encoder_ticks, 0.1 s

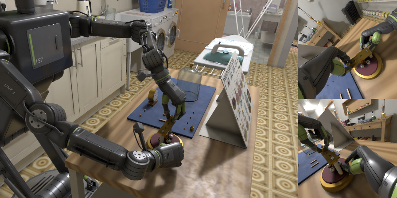R joints 57 7 -34 25 108 -60 -35, 636 -13 44, -25 80 -54, 88 42 21, 0, tips 18 37 124, 16 57 126, 6 44 75, -10 40 66, -21 39 59. L joints 89 25 -96 85 58 -64 61, 602 67 114, 0 2 -100, -99 14 1, 7, tips 14 -36 124, 24 -58 125, 6 -58 125, -10 -43 56, -22 -42 51. Torso joints 440. Base. Camera 814 -677 596, -34 81 -47, 91 41 6
2702,2124,1665,2330,3281,1360,1651,0,18,37,124,16,57,126,6,44,75,-10,40,66,-21,39,59,3063,2332,958,3011,2706,1325,2737,7,14,-36,124,24,-58,125,6,-58,125,-10,-43,56,-22,-42,51,440,0,0,2048

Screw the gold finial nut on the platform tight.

2699,2119,1665,2310,3278,1361,1632,11,-1,24,125,16,57,126,6,44,75,-10,41,66,-21,39,59,3058,2368,965,2976,2856,1460,2399,0,16,-47,121,22,-51,123,6,-52,123,-10,-43,56,-22,-42,51,440,0,0,2048
